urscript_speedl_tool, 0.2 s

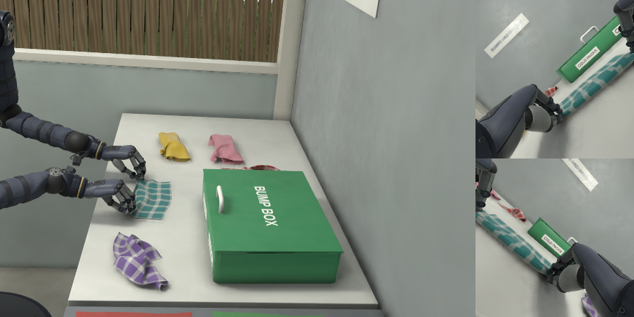R -247 809 1471, 62 79 2, 78 -61 15, 0, tips 14 38 125, 20 53 126, 4 52 126, -13 47 121, -27 49 109. L -252 809 1692, 61 79 2, -79 61 10, 0, tips 17 -40 125, 24 -53 127, 5 -50 125, -13 -47 122, -28 -49 109. Base. Camera 832, 3 39 92, 100 -8 0

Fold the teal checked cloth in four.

speedl(in_tool([-0.001, -0.001, -0.009, 0.00, 0.00, 0.00]), a=5) # right
rq_move(255) # right
set_thumb([-0.007, -0.073, 0.026]) # right
set_index([0.004, 0.063, 0.020]) # right
set_middle([0.001, 0.046, 0.010]) # right
set_ring([0.000, 0.040, 0.005]) # right
set_little([-0.007, 0.040, 0.005]) # right
speedl(in_tool([0.002, 0.001, -0.009, 0.00, 0.00, 0.00]), a=5) # left
rq_move(255) # left
set_thumb([-0.008, 0.079, 0.029]) # left
set_index([0.008, -0.061, 0.017]) # left
set_middle([-0.002, -0.045, 0.006]) # left
set_ring([-0.003, -0.041, 0.003]) # left
set_little([-0.004, -0.035, 0.005]) # left
set_base([0.000, 0.000, 0.00])
